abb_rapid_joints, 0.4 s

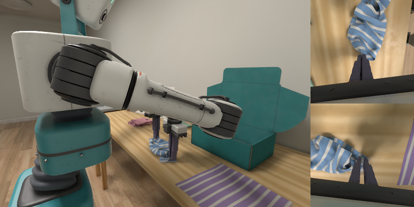R joints 69 20 -86 95 -109 86 81, 426 -34 22, -1 4 -100, -12 -99 -4, 10. L joints 77 37 -89 99 -102 85 -20, 457 155 49, 0 0 -100, -99 -13 0, 2. Torso joints 373. Base. Camera 3 -558 405, 52 83 -20, 85 -53 0
T_ROB_R: MoveAbsJ [69.5,20.1,-86.0,95.0,-108.5,86.4,81.1], vmax, fine, tool0;
T_ROB_R: g_MoveTo 10.1;
T_ROB_L: MoveAbsJ [76.7,36.9,-88.9,99.3,-101.6,85.1,-19.7], vmax, fine, tool0;
T_ROB_L: g_MoveTo 2.3;
Set_torso [373.1];
Set_base [0.0,0.0,0.0];

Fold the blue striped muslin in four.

T_ROB_R: MoveAbsJ [71.5,20.5,-84.7,98.8,-106.8,89.5,83.9], vmax, fine, tool0;
T_ROB_R: g_MoveTo 5.0;
T_ROB_L: g_MoveTo 5.3;
Set_base [-0.1,0.0,0.0];
